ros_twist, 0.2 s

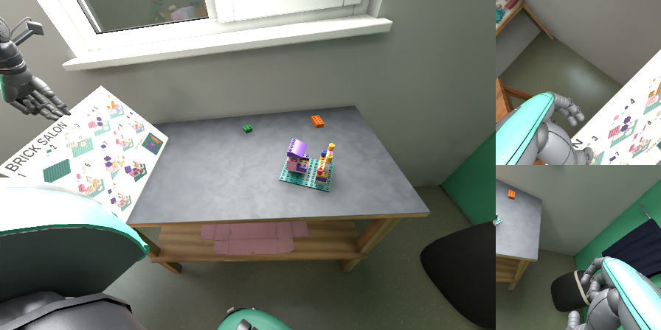R 380 -298 355, 1 0 -100, 100 0 1, 28, tips 16 17 107, 16 76 108, 7 43 74, -10 40 66, -22 40 59. L 286 798 277, 12 -23 -97, 29 -92 25, 42, tips 15 -18 124, 24 -75 126, 6 -75 125, -10 -40 66, -22 -39 60. Base. Head 32 36. Camera 168 46 514, 54 43 -72, 52 -85 -12

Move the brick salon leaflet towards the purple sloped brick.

right_twist: {linear: {x: 0.000, y: 0.000, z: 0.000}, angular: {x: 0.00, y: 0.00, z: 0.00}}
right_gripper: {position: 0.028}
right_thumb: {thumb_x: 0.000, thumb_y: 0.000, thumb_z: 0.000}
right_index: {index_x: 0.000, index_y: 0.000, index_z: 0.000}
right_middle: {middle_x: 0.000, middle_y: 0.000, middle_z: 0.000}
right_ring: {ring_x: 0.000, ring_y: 0.000, ring_z: 0.000}
right_little: {little_x: 0.000, little_y: 0.000, little_z: 0.000}
left_twist: {linear: {x: -0.011, y: -0.012, z: -0.083}, angular: {x: 0.00, y: 0.01, z: 0.04}}
left_gripper: {position: 0.042}
left_thumb: {thumb_x: 0.000, thumb_y: 0.000, thumb_z: 0.000}
left_index: {index_x: 0.000, index_y: 0.000, index_z: 0.000}
left_middle: {middle_x: 0.000, middle_y: 0.000, middle_z: 0.000}
left_ring: {ring_x: 0.000, ring_y: 0.000, ring_z: 0.000}
left_little: {little_x: 0.000, little_y: 0.000, little_z: 0.000}
cmd_vel: {linear: {x: 0.000, y: 0.000}, angular: {z: 0.00}}
head: {pan: 0.00, tilt: 0.00}
